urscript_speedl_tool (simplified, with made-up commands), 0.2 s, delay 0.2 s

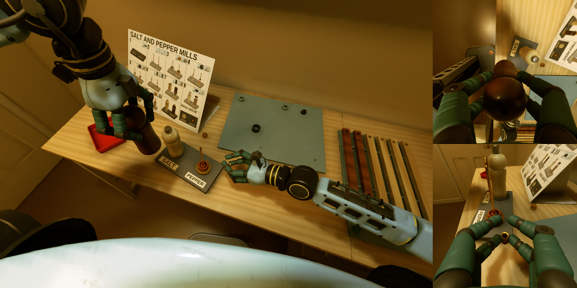R 42 513 248, -80 41 44, 48 0 88, 7, tips 19 -12 131, 19 11 131, -19 12 131, -19 -12 132. L -171 286 229, 3 100 0, 26 -1 97, 35, tips 19 26 131, 19 -26 131, -19 -26 131, -19 27 131. Base. Camera 608, 0 84 54, 100 0 0

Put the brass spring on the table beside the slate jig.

right: speedl(in_tool([-0.059, -0.001, 0.023, -0.02, -0.02, 0.00]), a=5)
right: rq_move(240)
right: set_thumb([0.000, 0.000, 0.000])
right: set_index([0.000, 0.000, 0.000])
right: set_middle([0.000, 0.000, 0.000])
right: set_ring([0.000, 0.000, 0.000])
left: speedl(in_tool([0.001, 0.002, 0.001, 0.00, 0.00, 0.00]), a=5)
left: rq_move(209)
left: set_thumb([0.000, 0.000, 0.000])
left: set_index([0.000, 0.000, 0.000])
left: set_middle([0.000, 0.000, 0.000])
left: set_ring([0.000, 0.000, 0.000])
set_base([0.000, 0.000, 0.00])
